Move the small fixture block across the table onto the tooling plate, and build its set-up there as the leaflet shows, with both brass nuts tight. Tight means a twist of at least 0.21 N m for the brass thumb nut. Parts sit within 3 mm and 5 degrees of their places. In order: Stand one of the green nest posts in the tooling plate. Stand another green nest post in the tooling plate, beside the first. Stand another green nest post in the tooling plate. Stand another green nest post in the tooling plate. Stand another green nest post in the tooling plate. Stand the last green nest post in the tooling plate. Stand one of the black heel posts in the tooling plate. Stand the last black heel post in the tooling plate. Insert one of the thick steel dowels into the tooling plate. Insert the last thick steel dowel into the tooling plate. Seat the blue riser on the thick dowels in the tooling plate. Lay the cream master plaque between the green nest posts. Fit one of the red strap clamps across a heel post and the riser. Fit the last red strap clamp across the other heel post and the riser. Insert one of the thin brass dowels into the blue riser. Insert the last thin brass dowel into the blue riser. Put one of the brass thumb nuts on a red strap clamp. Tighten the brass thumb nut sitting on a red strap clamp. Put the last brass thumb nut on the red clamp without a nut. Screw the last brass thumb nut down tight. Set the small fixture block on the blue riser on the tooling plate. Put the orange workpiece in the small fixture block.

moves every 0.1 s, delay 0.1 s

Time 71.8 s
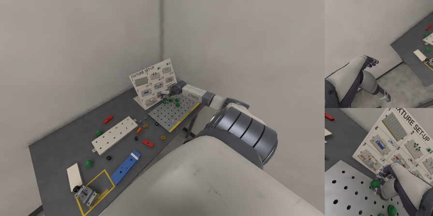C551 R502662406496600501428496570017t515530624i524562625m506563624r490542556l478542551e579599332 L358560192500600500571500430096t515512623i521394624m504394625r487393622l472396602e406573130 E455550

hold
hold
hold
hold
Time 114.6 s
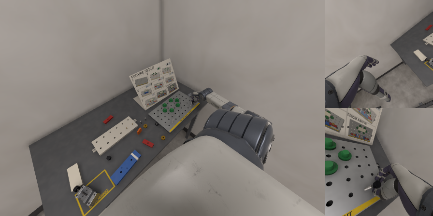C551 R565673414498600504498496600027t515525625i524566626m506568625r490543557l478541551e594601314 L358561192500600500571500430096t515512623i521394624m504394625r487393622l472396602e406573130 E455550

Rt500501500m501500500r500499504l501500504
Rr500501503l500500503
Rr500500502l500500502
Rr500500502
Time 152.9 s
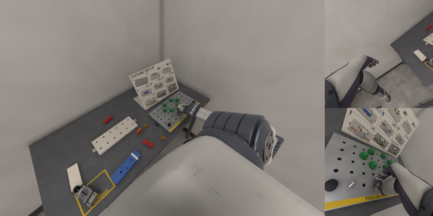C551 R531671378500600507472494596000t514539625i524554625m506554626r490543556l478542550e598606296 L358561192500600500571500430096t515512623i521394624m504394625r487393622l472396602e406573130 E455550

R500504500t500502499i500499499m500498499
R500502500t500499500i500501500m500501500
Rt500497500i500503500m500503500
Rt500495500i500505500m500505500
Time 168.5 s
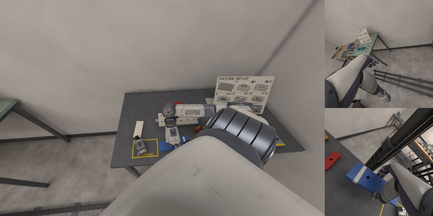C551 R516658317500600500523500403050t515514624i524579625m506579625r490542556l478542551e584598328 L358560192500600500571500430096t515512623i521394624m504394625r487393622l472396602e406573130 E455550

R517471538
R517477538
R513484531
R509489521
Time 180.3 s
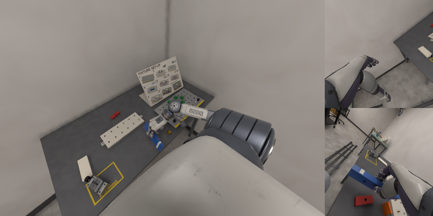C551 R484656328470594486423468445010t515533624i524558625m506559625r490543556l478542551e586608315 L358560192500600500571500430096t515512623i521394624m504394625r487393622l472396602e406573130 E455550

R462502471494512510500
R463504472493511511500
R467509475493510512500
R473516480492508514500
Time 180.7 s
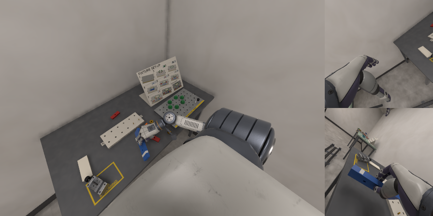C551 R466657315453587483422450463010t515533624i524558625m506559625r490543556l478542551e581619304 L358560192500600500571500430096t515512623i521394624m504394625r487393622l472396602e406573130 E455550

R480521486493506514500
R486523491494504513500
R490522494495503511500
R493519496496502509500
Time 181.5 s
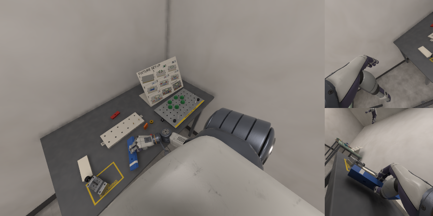C551 R454670307429567478436426480010t515533624i524558625m506558625r490543556l478542551e566631283 L358560192500600500571500430096t515512623i521394624m504394625r487393622l472396602e406573130 E455550

hold
hold
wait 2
R500501500
R500503500
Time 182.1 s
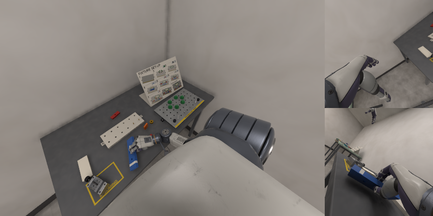C551 R454670307429567478436426480010t515533624i524558625m506558625r490543556l478542551e566631283 L358560192500600500571500430096t515512623i521394624m504394625r487393622l472396602e406573130 E455550

R500504500
R500504500t502521492i498490496m499490495
Rt500507498i499497499m500497499
Rt500499500i500501500m500501500
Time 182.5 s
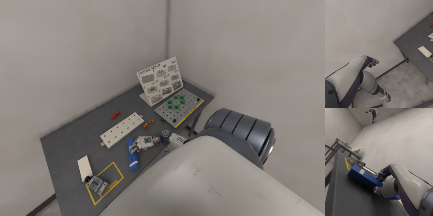C551 R454672307429567478436426480010t515533624i524558625m506558625r490543556l478542551e565632282 L358560192500600500571500430096t515512623i521394624m504394625r487393622l472396602e406573130 E455550

Rt500497500i500503500m500503500
Rt500496500i500505500m500505500
Rt500487500i500515500m500515500r500500503l500498504
Rt500488499r500499504l500499503
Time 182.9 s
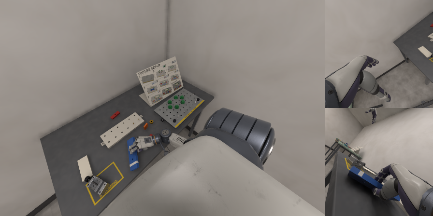C551 R454672307429567478436425480022t515525625i524562625m506563625r490543556l478542551e565632282 L358560192500600500571500430096t515512623i521394624m504394625r487393622l472396602e406573130 E455550

Rt500490499r500498507l501498506
Rl501500503
Rt500500499r500500503l500500503
R501500500t500502500r500500502l500500502
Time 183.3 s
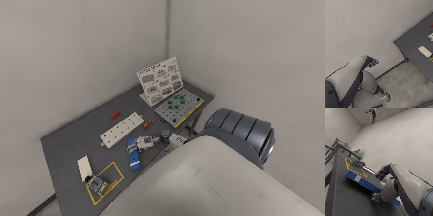C551 R454672307429567478436425480046t515513624i524574625m506574625r490541563l478540557e565632282 L358560192500600500571500430096t515512623i521394624m504394625r487393622l472396602e406573130 E455550

R504500501t500503500r500500502
R508500502t501504500
R511500503t501505500l501500501
R511499503r500499501
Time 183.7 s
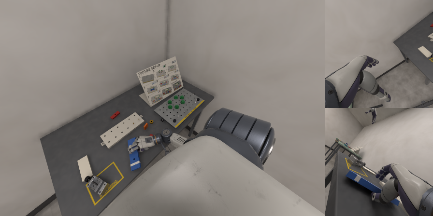C551 R456672308429567478436425480045t515514624i524574625m506574625r490541565l478539558e566632282 L358560192500600500571500430096t515512623i521394624m504394625r487393622l472396602e406573130 E455550

R511499503t500506500
R510500503
R510501503
R508500503
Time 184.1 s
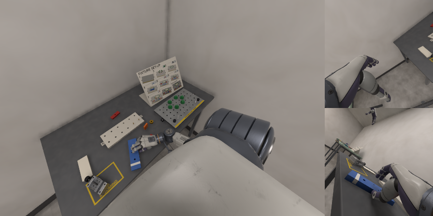C551 R460672309429567478436425480040t515519624i524574625m506574625r490540566l479539559e568631282 L358560192500600500571500430096t515512623i521394624m504394625r487393622l472396602e406573130 E455550

R506500502t500500501
hold
hold
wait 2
R500494500
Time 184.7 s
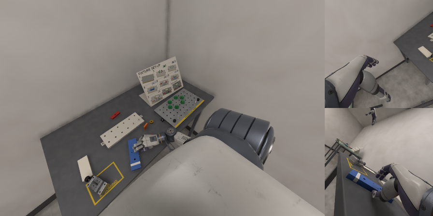C551 R462672310429567478436425480040t515520625i524574625m506574625r490540566l479540559e570630282 L358560192500600500571500430096t515512623i521394624m504394625r487393622l472396602e406573130 E455550

R500488500500500499500t500495500i500505500m500505500
R500487500501500497500t500485500i500515500m500515500
R499491499502500495500
R497496499503500492500
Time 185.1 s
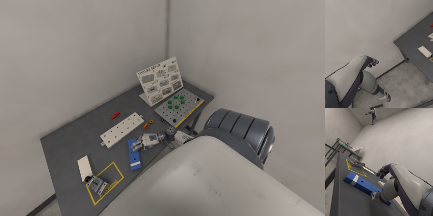C551 R462668310430568478435427480051t515514625i524580626m506580626r490540566l479539559e572629283 L358560192500600500571500430096t515512623i521394624m504394625r487393622l472396602e406573130 E455550

R495499498503500488500t500496499e510492521
R492500498504500485500
R491501497505499482500
R491501497506499482500
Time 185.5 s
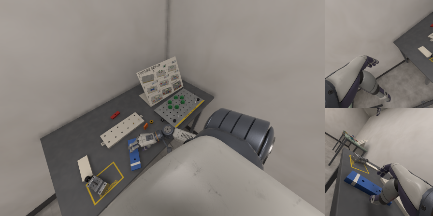C551 R460668309443580482423441476070t515504624i524589625m506589625r490540566l479539559e575626290 L358560192500600500571500430096t515512623i521394624m504394625r487393622l472396602e406573130 E455550

R491501497506500481500
R491500497506500482500
R490500497506500481500
R490502497506500481500
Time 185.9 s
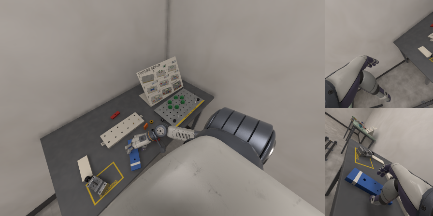C551 R457669308465593489412463471070t515504624i524589625m506589625r490540566l479539559e573624302 L358560192500600500571500430096t515512623i521394624m504394625r487393622l472396602e406573130 E455550

R490502497506500481500
R491502498506500482500
R492502498505500484500
R493501498504500487500
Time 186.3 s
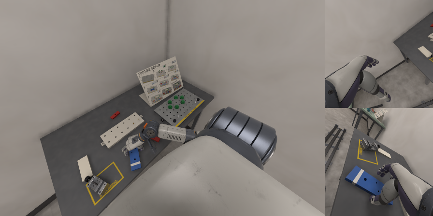C551 R455670307487599495406486469070t515504624i524589625m506589625r490540566l479539559e563628305 L358560192500600500571500430096t515512623i521394624m504394625r487393622l472396602e406573130 E455550

R496501499503500491500
R498500499
hold
hold
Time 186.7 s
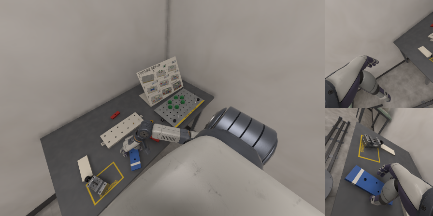C551 R453671307500600500405500469070t515504624i524589625m506589625r490540566l479539559e556629306 L358560192500600500571500430096t515512623i521394624m504394625r487393622l472396602e406573130 E455550

R500500500
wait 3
R500507501
R499514501500500499500
R499518501
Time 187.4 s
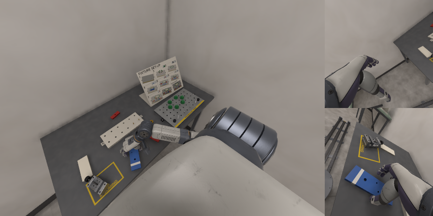C551 R453671307500600500405500469070t515504624i524589625m506589625r490540566l479539559e556630306 L358560192500600500571500430096t515512623i521394624m504394625r487393622l472396602e406573130 E455550

R499516500
R500510500
hold
hold
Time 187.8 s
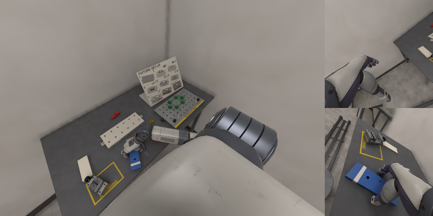C551 R453677307501600500405501469070t515504624i524589625m506589625r490540566l479540559e555630305 L358560192500600500571500430096t515512623i521394624m504394625r487393622l472396602e406573130 E455550

Rt500507500i500495500m500495500
hold
Rt500506500i500495500m500495500
Rt500505500i500495500m500495500
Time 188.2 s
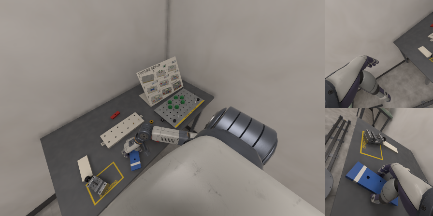C551 R453677307501600500405500469060t515510624i524585625m506585625r490540566l479539559e555630305 L358560192500600500571500430096t515512623i521394624m504394625r487393622l472396602e406573130 E455550

Rt500504500i500495500m500495500
Rt500504500i500495500m500495500
Rt500501500i500499500m500499500
Rt500511500i499495500m500495499r500500499l500500499
Rt501522497i499490499m500490498r500500497l500500497
Rt502529494i499486498m500486496
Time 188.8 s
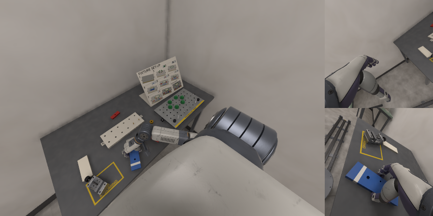C551 R453677307501600500405500469052t515514625i524581625m506581626r490540565l479540559e555630305 L358560192500600500571500430096t515512623i521394624m504394625r487393622l472396602e406573130 E455550

Ri499486498r500500497
Rt502529493i499483497m500484496r500500497l501501498
Rl501501498
Rr500500497l501501498
R500500500i498484498r500501497l500500498
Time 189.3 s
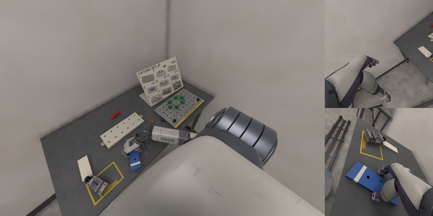C551 R453677307501600500405501469050t515515624i524580625m507580625r490540561l479540555e555630305 L358560192500600500571500430096t515512623i521394624m504394625r487393622l472396602e406573130 E455550

hold
Rr500501498l500500498
hold
hold
R500494500m499485496r500501499l500501499
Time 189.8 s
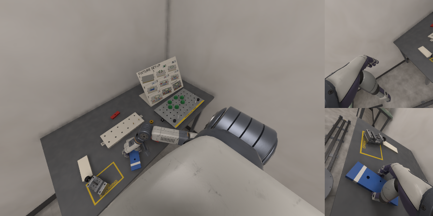C551 R453677307501600500405500469050t515515624i524580625m507580625r490541558l479541552e555630305 L358560192500600500571500430096t515512623i521394624m504394625r487393622l472396602e406573130 E455550

R500486500e500500500
R499474500e499499502
R500466501r500501499e499498506
R506457509500502500500e502495512
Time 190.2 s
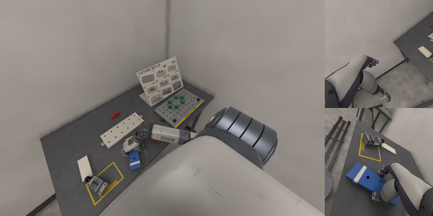C551 R453671307501600500405500469050t515515624i524580626m506580625r490542557l478542551e555630305 L358560192500600500571500430096t515512623i521394624m504394625r487393622l472396602e406573130 E455550

R512454521500505500500
R521466535500510500500
R527483546500513500500
R532493552500514500500
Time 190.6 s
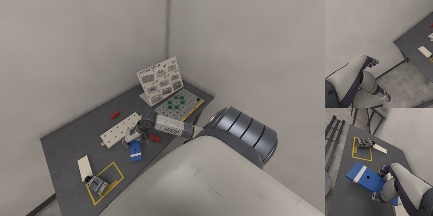C551 R459657317500600500403500478050t515515624i524580626m506580625r490542556l478542551e558627310 L358560192500600500571500430096t515512623i521394624m504394625r487393622l472396602e406573130 E455550

R532494554500514500500e528484507
R533495553500515500500e526485504
R533496552500515500500e524486503
R535496551500515500500
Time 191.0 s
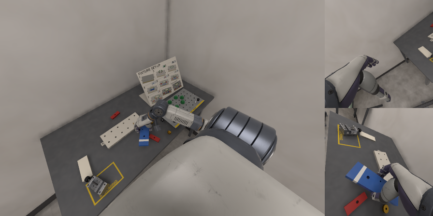C551 R471655338500600499400500497050t515515624i524580626m506580625r490542556l478542551e569621313 L358560192500600500571500430096t515512623i521394624m504394625r487393622l472396602e406573130 E455550

R537496549500515499500
R541496547501515499500
R544497545501515499500
R546498542501515500500e521488492
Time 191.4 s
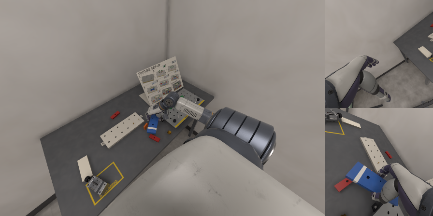C551 R486654357500600499402500517050t515515624i524580626m506580625r490542556l478542551e579615314 L358560192500600500571500430096t515512623i521394624m504394625r487393622l472396602e406573130 E455550

R548499539500515500500
R550500536500515500500
R551499533500515499500
R553500531500515499500
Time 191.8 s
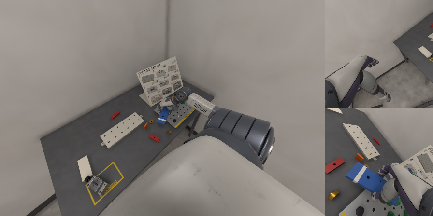C551 R505654372500600499407500537050t515515624i524580626m506580625r490542556l478542551e587610311 L358560192500600500571500430096t515512623i521394624m504394625r487393622l472396602e406573130 E455550

R556501529500515499500
R557502527500515499500
R557501526501515499500
R556501526501514499500
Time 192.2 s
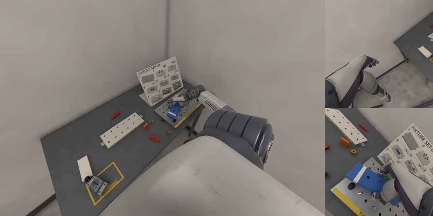C551 R526655383500600499417501555050t515515624i524580626m506580625r490542556l478542551e593607306 L358560192500600500571500430096t515512623i521394624m504394625r487393622l472396602e406573130 E455550

R555503525500514499500
R545514521500512499500
R533526515500509499500
R518529508
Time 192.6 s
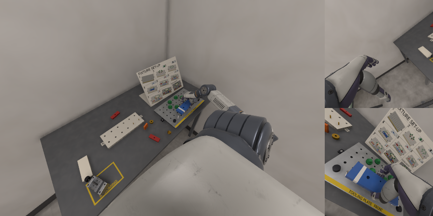C551 R546659393501600499427501569050t515515624i524580626m506580625r490542556l478542551e595605303 L358560192500600500571500430096t515512623i521394624m504394625r487393622l472396602e406573130 E455550

R507524503
R500512500
hold
R499499499
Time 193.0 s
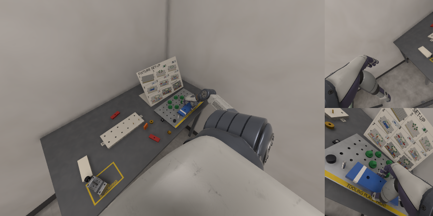C551 R549668394501600499429502570050t515515624i524580626m506580625r490542556l478542551e593608303 L358560192500600500571500430096t515512623i521394624m504394625r487393622l472396602e406573130 E455550

hold
hold
hold
hold
R500499500500500501500
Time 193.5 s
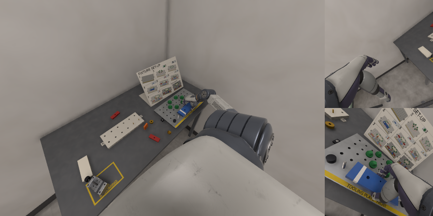C551 R549668394501600499429502570050t515515624i524580626m506580625r490542556l478542551e593608303 L358560192500600500571500430096t515512623i521394624m504394625r487393622l472396602e406573130 E455550

R500500500500500502500
R501502500
R500503499500500501500
R500504499
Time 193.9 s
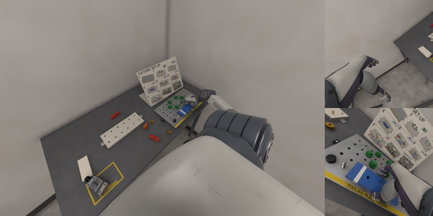C551 R549669394499600499429500570050t515515624i524580626m506580625r490542556l478542551e593609303 L358560192500600500571500430096t515512623i521394624m504394625r487393622l472396602e406573130 E455550

R500503500
R500501500
hold
hold
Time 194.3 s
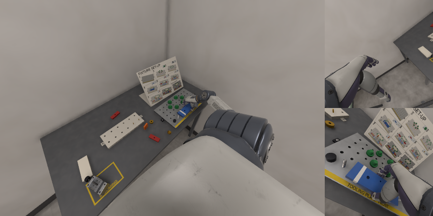C551 R549670394499600499429500570050t515515624i524580626m506580625r490542556l478542551e592609303 L358560192500600500571500430096t515512623i521394624m504394625r487393622l472396602e406573130 E455550

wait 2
R500501500
R500504500
R500506500
R500506499t501523496i500488498m500489498
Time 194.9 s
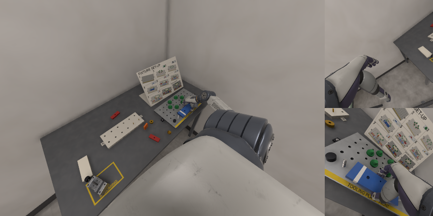C551 R549671394499600499429500570050t515515624i524580626m506580625r490542556l478542551e592610303 L358560192500600500571500430096t515512623i521394624m504394625r487393622l472396602e406573130 E455550

R500504499t500508499i500496499m500496499
Rt500499500i500501500m500501500
Rt500497500i499503500m500503500
Rt500495500i500505500m500505500
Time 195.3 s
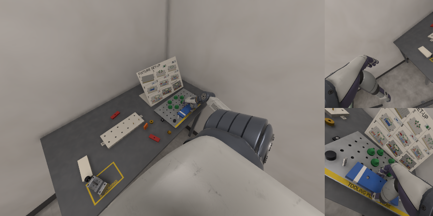C551 R549673394499600499429500570052t515514624i524580625m506581625r490542556l478542551e591610303 L358560192500600500571500430096t515512623i521394624m504394625r487393622l472396602e406573130 E455550

Rt500491500i500509500m500509500r500500503l500500503
Rt500493500i500505500m500505500r500499504l500499503
Rt500497500i500501500r500500505l501498506
Rr500499505l500499503
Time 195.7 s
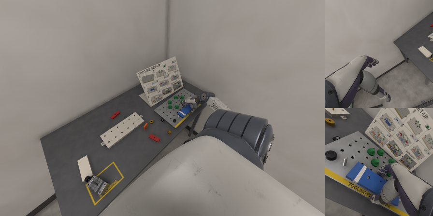C551 R549673394499600499429500570066t515507625i524588625m506588625r490542558l478541553e591610303 L358560192500600500571500430096t515512623i521394624m504394625r487393622l472396602e406573130 E455550

Rt500501500m500499500r499500503l500500503
Rt500501500r500500502l500500502
Rr500500502
hold
Rm500499500l500500501
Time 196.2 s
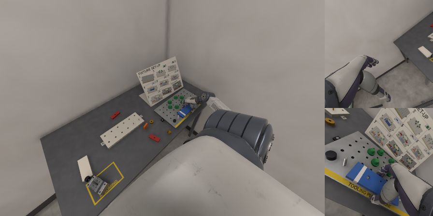C551 R549673394499600499429500570067t515506624i524587625m506588625r490541564l478540558e591610303 L358560192500600500571500430096t515512623i521394624m504394625r487393622l472396602e406573130 E455550

R500496500r500499501
R500489500
R499477500r500499501l501499501
R498465499500499500500
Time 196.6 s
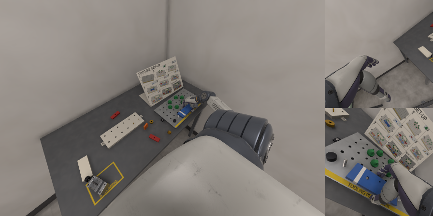C551 R549670394499600499429500570066t515506624i524587625m506587625r490541566l478540559e592610303 L358560192500600500571500430096t515512623i521394624m504394625r487393622l472396602e406573130 E455550

R486463494500497500500t500499500i500501500m500501500
R467473486499493500500
R450485480499489500500
R443493478500488501500
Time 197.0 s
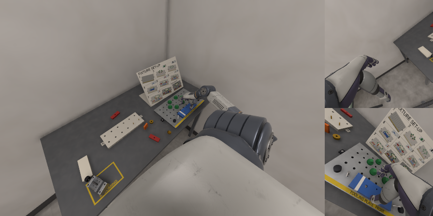C551 R541658391499600499425500566068t515505624i524588625m506588625r490540566l479539560e595606303 L358560192500600500571500430096t515512623i521394624m504394625r487393622l472396602e406573130 E455550

R442497477500488501500
R442498476500488501500
R442497476500487500500e483510513
R442497476500487500500
